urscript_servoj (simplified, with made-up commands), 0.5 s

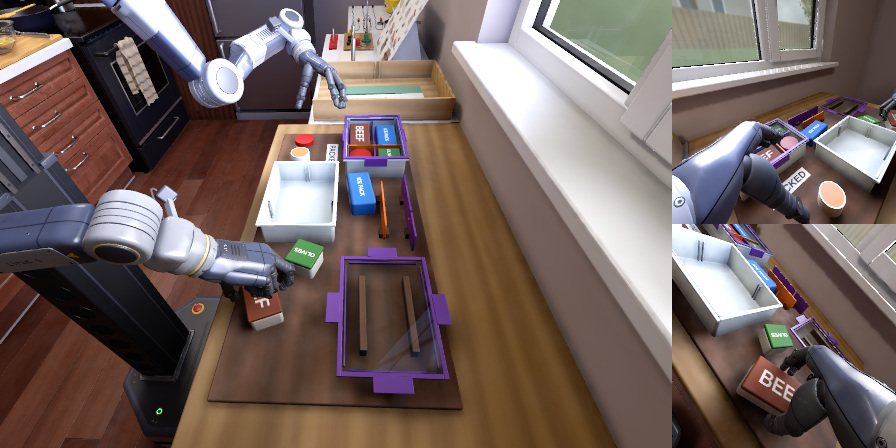R joints -11 -17 7 113 14 -60 -20, 372 -145 52, 0 0 -100, 93 37 0, 66, tips 15 6 124, 23 87 125, 6 88 125, -10 40 66, -21 39 60. L joints 26 34 39 67 38 -116 -58, 445 357 147, -7 -61 -79, -91 36 -20, 96, tips 15 12 123, 21 -106 124, 4 -106 125, -13 -107 122, -28 -104 102. Torso joints 731. Base. Camera 529 -445 513, -4 70 -71, 100 3 -3
right: servoj([-0.1997, -0.2974, 0.1225, 1.9644, 0.2411, -1.0508, -0.3420])
right: rq_move(79)
right: set_thumb([0.015, 0.006, 0.124])
right: set_index([0.023, 0.087, 0.125])
right: set_middle([0.006, 0.088, 0.125])
right: set_ring([-0.010, 0.040, 0.066])
right: set_little([-0.021, 0.039, 0.060])
left: servoj([0.4619, 0.6021, 0.6794, 1.1711, 0.6559, -2.0194, -1.0085])
left: rq_move(0)
left: set_thumb([0.015, 0.012, 0.123])
left: set_index([0.021, -0.106, 0.124])
left: set_middle([0.004, -0.106, 0.125])
left: set_ring([-0.013, -0.107, 0.122])
left: set_little([-0.028, -0.104, 0.102])
set_torso([0.731])
set_base([0.000, 0.000, 0.0000])

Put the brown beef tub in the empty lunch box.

right: servoj([-0.1996, -0.2970, 0.1226, 1.9658, 0.2408, -1.0522, -0.3417])
right: rq_move(118)
right: set_thumb([0.015, 0.014, 0.124])
right: set_index([0.023, 0.078, 0.125])
right: set_middle([0.006, 0.079, 0.125])
right: set_ring([-0.010, 0.040, 0.065])
left: servoj([0.6962, 0.6506, 0.2304, 0.9994, 0.8668, -2.0130, -1.0354])
